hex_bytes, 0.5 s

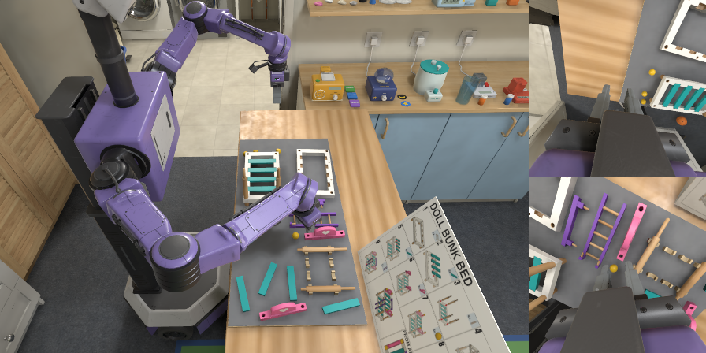R 113 828 592, 16 96 22, 60 8 -79, 28. L 38 736 1122, 0 100 -1, 1 -1 -100, 29. Base. Camera 926, -1 72 69, 100 1 0

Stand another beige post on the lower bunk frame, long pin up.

8DA9BF80B7A550AB68B4C800800800800800800B18800800800
